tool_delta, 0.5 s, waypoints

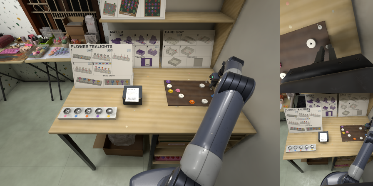R 506 586 658, 1 95 31, 100 0 -1, 16. Base. Head -6 45. Camera 632, 0 71 71, 100 0 0

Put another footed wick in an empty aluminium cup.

R500499501500500500486 B500500500
